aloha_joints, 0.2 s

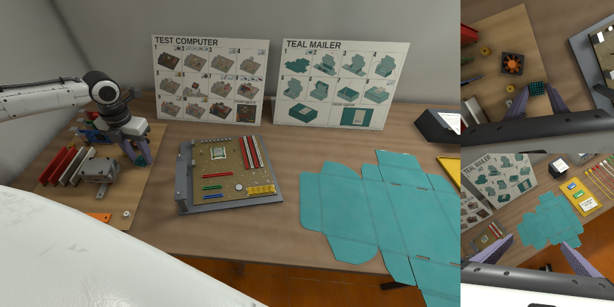R joints 120 57 -69 126 -72 107 -85, 369 -219 389, 42 3 -91, -34 -92 -19, 128. L joints 59 81 -74 101 82 -76 33, 390 458 26, 0 0 -100, 20 -98 0, 48. Torso joints 386. Base. Camera 141 31 531, 59 26 -77, 40 -92 0
[1.027, 1.407, -1.298, 1.768, 1.434, -1.329, 0.568, 0.37, 2.089, 0.988, -1.205, 2.195, -1.262, 1.865, -1.477, 1.00, 0.386, 0.000, 0.000, 0.000]

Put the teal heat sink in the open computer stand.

[1.027, 1.407, -1.298, 1.769, 1.434, -1.329, 0.566, 0.00, 2.088, 0.988, -1.205, 2.195, -1.262, 1.865, -1.477, 1.00, 0.387, 0.000, 0.000, 0.000]
